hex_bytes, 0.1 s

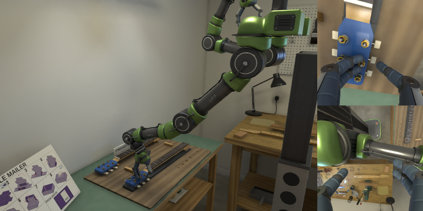R 503 -75 1457, 12 98 -13, -83 17 54, 90, tips 0 -54 146, 12 53 147, -12 53 147. L -82 745 1211, -1 100 0, 88 1 -48, 27, tips 0 21 145, 12 -22 147, -12 -23 147. Base. Camera 1672, 0 27 96, 100 -1 0

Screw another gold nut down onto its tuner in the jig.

80080080080080080048F800800800800800800800800800800800800800800800E7280080080080080080080081A7FD800800800
